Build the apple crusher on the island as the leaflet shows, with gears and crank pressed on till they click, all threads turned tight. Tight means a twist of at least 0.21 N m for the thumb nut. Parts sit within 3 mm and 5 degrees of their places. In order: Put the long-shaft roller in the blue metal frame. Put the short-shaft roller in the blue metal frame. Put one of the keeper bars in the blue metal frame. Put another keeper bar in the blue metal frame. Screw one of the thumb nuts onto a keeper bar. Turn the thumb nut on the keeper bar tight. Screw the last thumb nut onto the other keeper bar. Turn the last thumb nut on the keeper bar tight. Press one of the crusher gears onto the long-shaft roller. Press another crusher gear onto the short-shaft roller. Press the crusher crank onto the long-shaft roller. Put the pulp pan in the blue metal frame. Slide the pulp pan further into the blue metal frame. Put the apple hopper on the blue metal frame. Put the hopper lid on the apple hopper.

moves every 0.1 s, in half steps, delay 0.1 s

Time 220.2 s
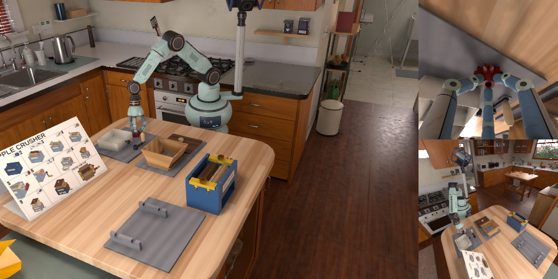C530 R392725670501597476588488455021t500483647i516509647m483510647e447608723

Rt500503498i497498498m503498498
Rt500508497i492496496m509495496
Rt500510496i491495495m512493495
R500494500m511494495
R500486500i491494495
R500478500
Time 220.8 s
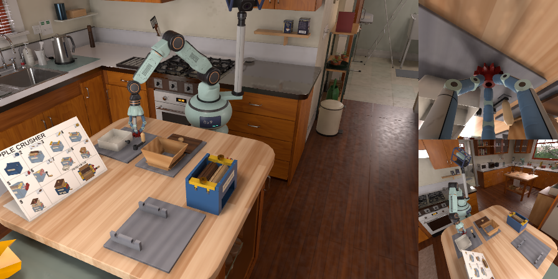C530 R392725670501597476589488455018t500484647i515509646m484510647e447608723

R500472500
R502458499
R503440498500498500500t500510496i489493494m512492494
R510416490506492501500t500511495i487492493m513491493
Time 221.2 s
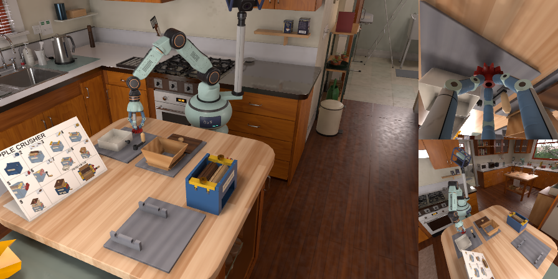C530 R392717670501597476589488455018t500484647i515509646m484510647e449605725

R521396481510486503500
R537388466515476507500
R555394449520464511500
R572412435523452518500
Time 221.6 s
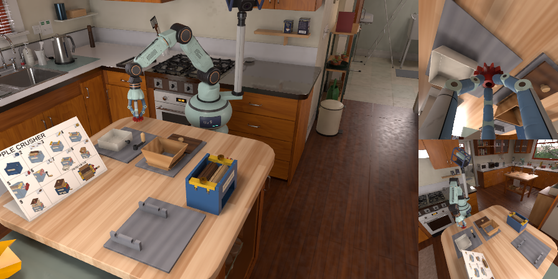C530 R398695664500599485594495468018t500484647i515509646m485509646e458599727

R585434426522444524500
R594452422513438525500
R600468420506434525500
R603482420497430524500
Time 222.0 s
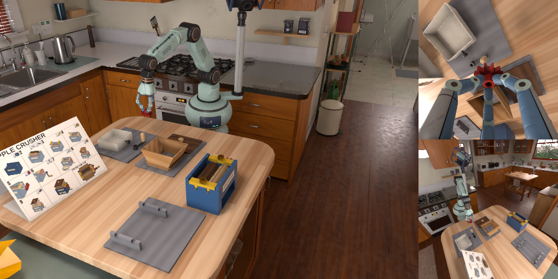C530 R419681646484599494597517517018t500484647i515509646m485509646e473596722

R604492422491426519500
R604500425490426514500
R605508424492424513500
R604514425498426514500
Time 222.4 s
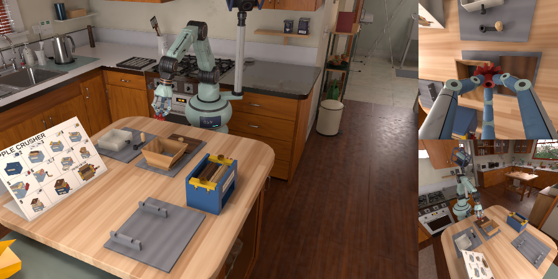C530 R441680629479595478571530564018t500484647i515509646m485509646e483594721

R605518426504430519500
R608522427508434529500
R608526431509438538500
R604528436508444546500
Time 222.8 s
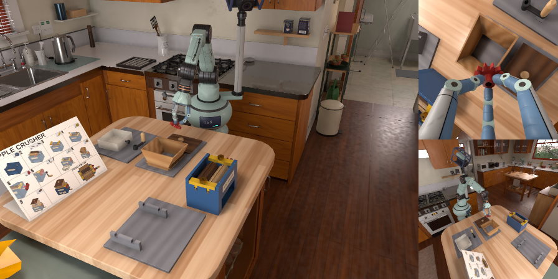C530 R461684614474593473530535589018t500484647i515509646m485509646e489597715

R601528442505450555500
R597532444500456559500
R591532448495460559500
R585532455490464559500
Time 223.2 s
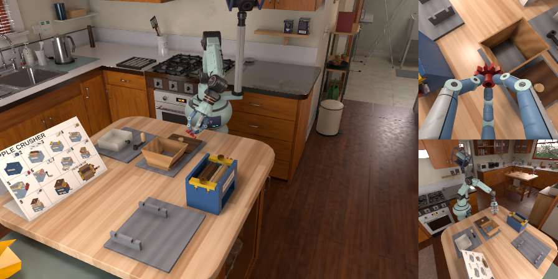C530 R482690601451579462482533593018t500484647i515509646m485509646e502605706

R582532457483464556500
R581534458480462551500
R580538461477460548500
R580542461474458543500
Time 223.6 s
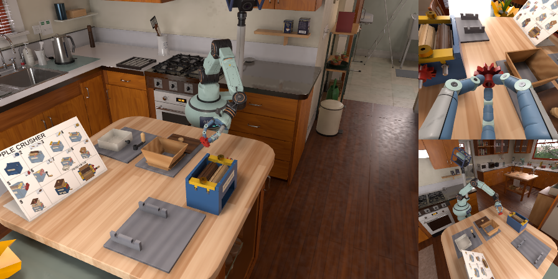C530 R500697591438550439445528579018t500484647i515509646m485509646e515614699

R576544462475456534500
R561540469480462524500
R542534480489472515500
R522522489493484507500
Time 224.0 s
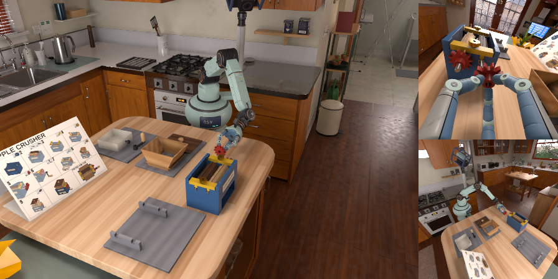C530 R516706583452525416418523553018t500484647i515509646m485509646e524627692

R507508495497494502500t500509496i489493494m511493494
Rt500511495i488492493m513492493
Ri487491493
hold
hold
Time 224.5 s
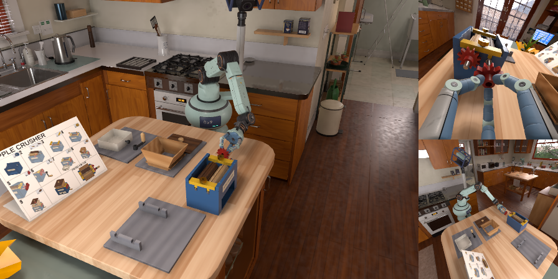C530 R517707583454523414417523551018t500484647i515509646m485509646e524628692

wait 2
R491502484502500499500
R484504470504502499500
R481506467506502498500
R488506472
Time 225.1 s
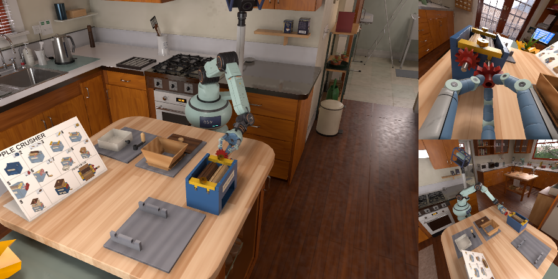C530 R515708578453526415417522552018t500484647i515508646m485509646e523631690

R491504484502500499500
R497500495
hold
hold
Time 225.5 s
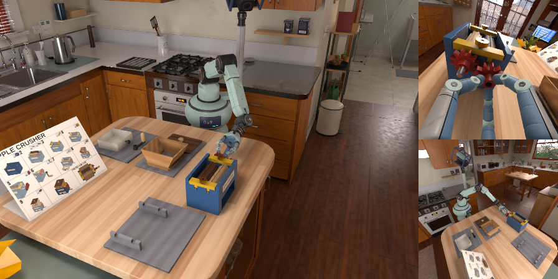C530 R514709575454527416418522552018t500484647i515508646m485509646e522632689

hold
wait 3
R499500498500500497500
R498500494
R498500494499500498500
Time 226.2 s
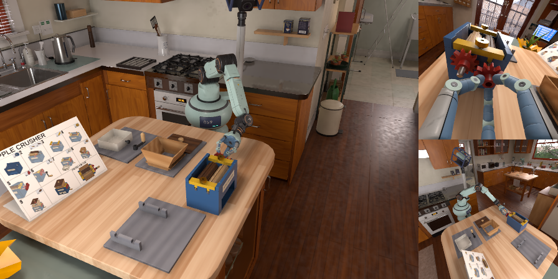C530 R513709575454528416418523552018t500484647i515508646m485509646e522632689

R499500496
R498500497
R497500495
R497500492
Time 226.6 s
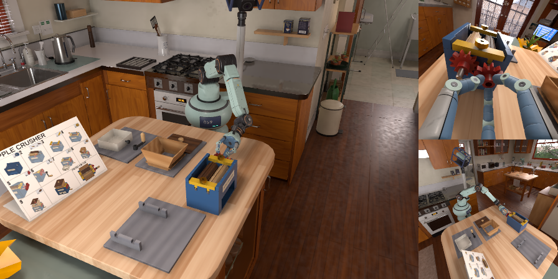C530 R513709574454528416418523552018t500484647i515508646m485509646e521632688

R496500491
R496500491
R497500492
R495500493
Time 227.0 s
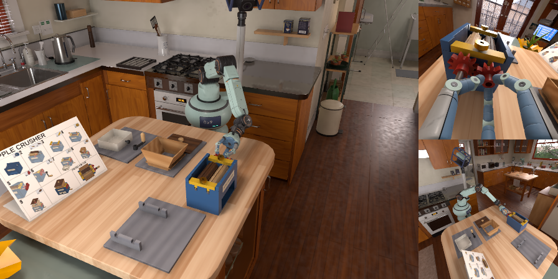C530 R512709572454528416418523552018t500484647i515508646m485509646e521633688

R497500495
R498500494
R498500494
R497500495
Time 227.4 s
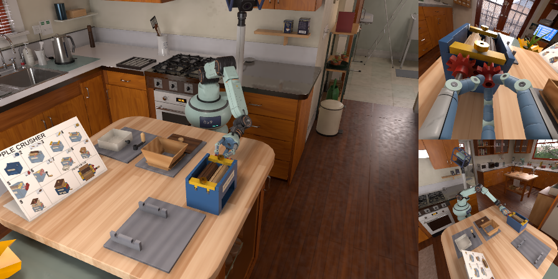C530 R512709571454528416418523552018t500484647i515508646m485509646e521634687

R497500495
R498500494
R498500494
R497500495
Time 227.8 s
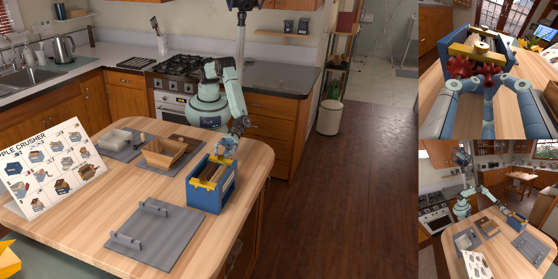C530 R511709570454528416418523552018t500484647i515508646m485509646e520635687

R498500497
R498500497m513491493
R498500497
R499500496
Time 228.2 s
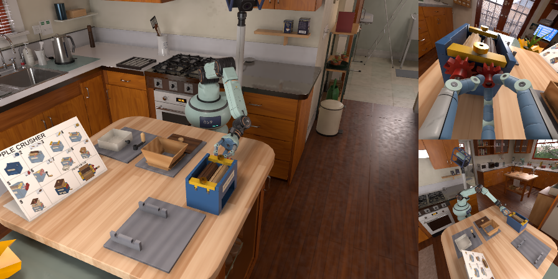C530 R511709569454528416418523552018t500484647i515508646m485509646e520635686

R499500496
R499500496
R497500495
hold
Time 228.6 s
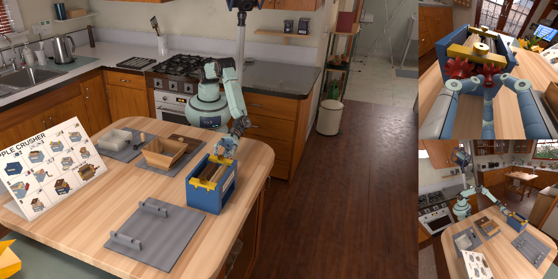C530 R511709569454528416418523552018t500484647i515509646m485509646e520636686

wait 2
R499500498
hold
R500500500
hold
R500500500
R501500502
R502500503
hold
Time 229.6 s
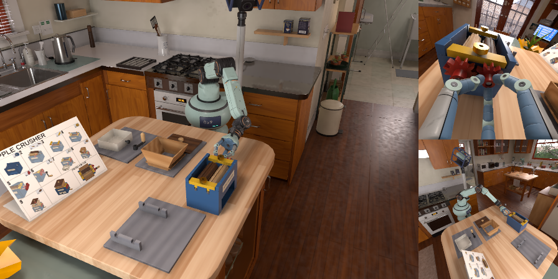C530 R511709569454528416418523552018t500484647i515508646m485509646e520636686

R501500504
R501500504
R502500503
R502500503i486492492
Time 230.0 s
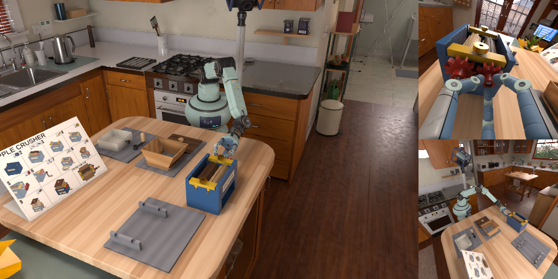C530 R511709569454528416418523552017t500484647i515508647m485508646e520635687

hold
R502500503
hold
Rm512493494
Rt500509496i489493494m508496496
Rt500503498i496498498m502499499
Rt500499500i501501500m498501501
Rt500497500i503502500m496503501
Rt500495500i504502500m494504501
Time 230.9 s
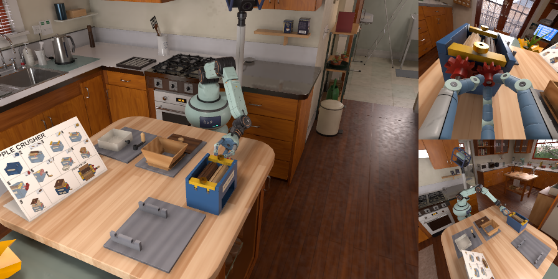C530 R511709570454528416418523552018t500483647i517509647m486506645e520635687

Rt500490500i508504500m490507501
Rt500492500i505503500m493505501
hold
Rm499501500
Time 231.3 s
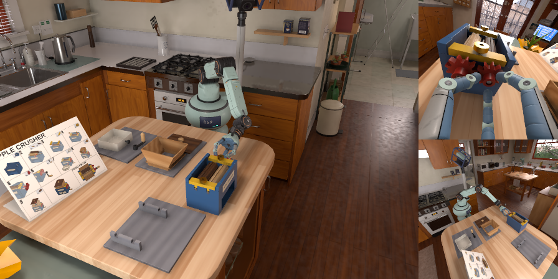C530 R511709570454528416418523552036t500474647i523513647m477512647e520635687

hold
R501500502
R504500509
R509500520
R512500528
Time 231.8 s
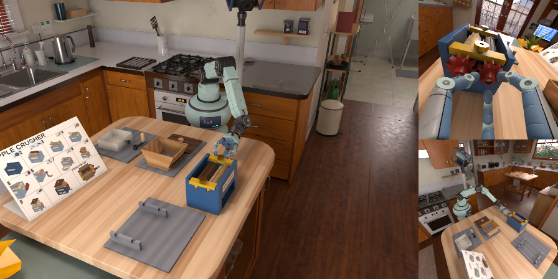C530 R512709571454528416418523552037t500473647i523513647m477513647e520634687

R511498534499502498500
R501492529496510491500
R486484522493518480500
R470480516489530466500
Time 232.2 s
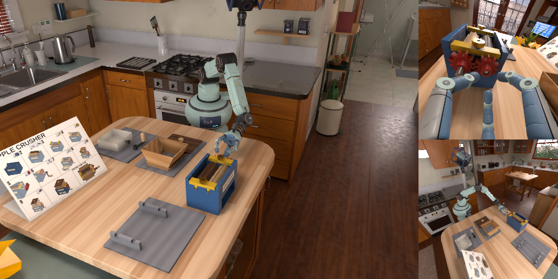C530 R513707578452528417422529555037t500473647i523513647m477513647e522630690

R456480514483540455500
R449480514483544448500
R445482516485546444500
R447482518486546442500
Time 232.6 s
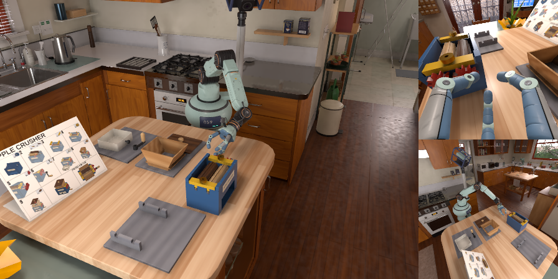C530 R501703582439540431461561570037t500473647i523513647m477513647e519625692

R447484518485546440500
R448484517486546442500
R447486515486546442500
R449486514486546442500
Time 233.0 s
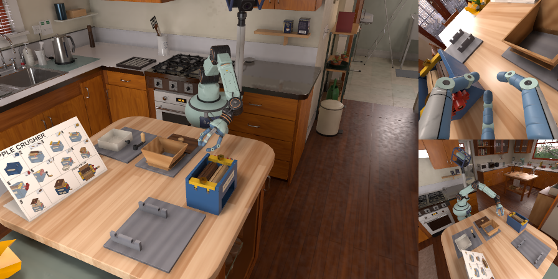C530 R490700586440560447516574565037t500473647i523513647m477513647e512619694

R448486517486548442500
R449488518487548443500
R449490518487550443500
R451492517487552446500
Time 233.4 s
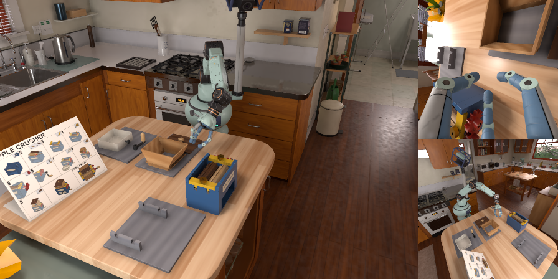C530 R481698590451576458561565546037t500473647i523513647m477513647e505616696

R448490517485554447500
R449490518486556452500
R448492520484558453500
R448494520485560457500
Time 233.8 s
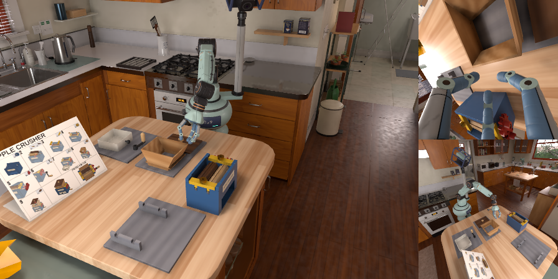C530 R469696594468588465594534500037t500473647i523513647m477513647e494612698

R447492522486562459500
R447494522486566463500
R447494522487568468500
R449496521486568473500
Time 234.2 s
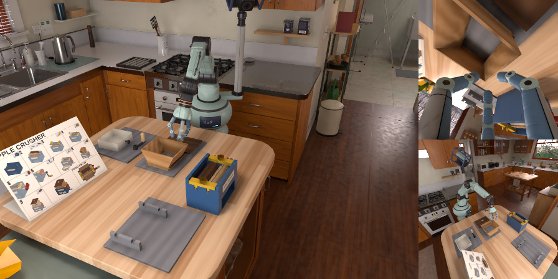C530 R457695599477592468588506452037t500473647i523513647m477513647e487610701

R447494522487570475500
R447494522488572479500
R447496522491572484500
R450498523494574487500
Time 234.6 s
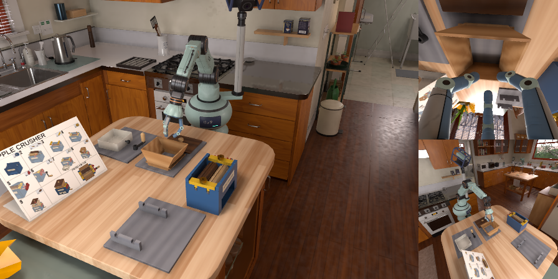C530 R446694604475593473551488415037t500473647i523513647m477513646e482609702

R448498524494576487500
R447498522493574490500
R447500522495576493500
R447502522495578493500
